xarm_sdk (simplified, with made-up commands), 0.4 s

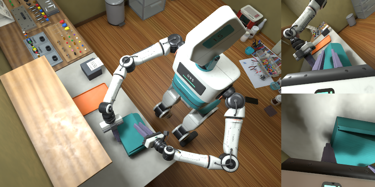R 619 -33 846, 7 50 -86, -99 12 -1, 0. L 484 -14 924, 7 -93 -35, -85 13 -52, 29. Base. Camera 752 282 2120, -31 -34 -89, -80 60 4
right.set_servo_cartesian([619.1, -33.0, 846.3, -179.6, 30.3, -96.7])
right.set_gripper_position(0)
left.set_servo_cartesian([483.5, -14.2, 923.6, -123.8, -51.4, -147.8])
left.set_gripper_position(190)
base.move(0.0, 0.0, 0.0)

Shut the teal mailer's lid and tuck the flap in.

right.set_servo_cartesian([616.9, -32.0, 845.8, -180.0, 30.3, -96.6])
right.set_gripper_position(3)
left.set_servo_cartesian([484.2, -12.5, 916.9, -120.0, -47.9, -150.4])
left.set_gripper_position(186)
base.move(0.1, 0.0, 0.0)
